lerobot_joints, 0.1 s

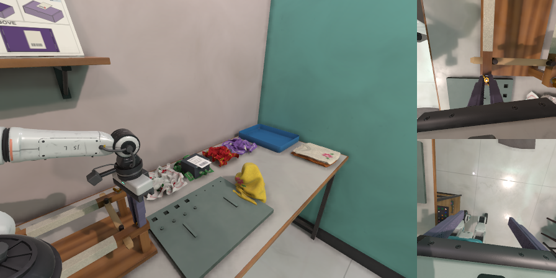R joints 135 32 -106 93 -52 97 -122, 416 -145 416, 0 0 -100, 0 -100 0, 128. L joints 62 111 -75 115 -86 75 -166, 261 534 149, 0 0 -100, -18 98 0, 13. Torso joints 390. Base. Head 49 24. Camera 131 69 614, 60 69 -41, 75 -66 0
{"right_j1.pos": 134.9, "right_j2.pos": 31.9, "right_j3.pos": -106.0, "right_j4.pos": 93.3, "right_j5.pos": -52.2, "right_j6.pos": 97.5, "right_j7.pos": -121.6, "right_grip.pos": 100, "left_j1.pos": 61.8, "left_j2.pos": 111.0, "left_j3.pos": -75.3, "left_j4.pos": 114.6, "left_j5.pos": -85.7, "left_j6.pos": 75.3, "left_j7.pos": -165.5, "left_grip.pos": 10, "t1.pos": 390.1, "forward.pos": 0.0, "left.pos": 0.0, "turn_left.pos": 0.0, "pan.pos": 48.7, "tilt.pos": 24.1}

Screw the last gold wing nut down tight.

{"right_j1.pos": 134.9, "right_j2.pos": 31.9, "right_j3.pos": -106.0, "right_j4.pos": 93.2, "right_j5.pos": -52.3, "right_j6.pos": 97.5, "right_j7.pos": -121.6, "right_grip.pos": 100, "left_j1.pos": 61.8, "left_j2.pos": 110.9, "left_j3.pos": -75.2, "left_j4.pos": 114.5, "left_j5.pos": -85.8, "left_j6.pos": 75.3, "left_j7.pos": -165.5, "left_grip.pos": 34, "t1.pos": 390.1, "forward.pos": -0.1, "left.pos": 0.0, "turn_left.pos": 0.0, "pan.pos": 48.6, "tilt.pos": 24.1}
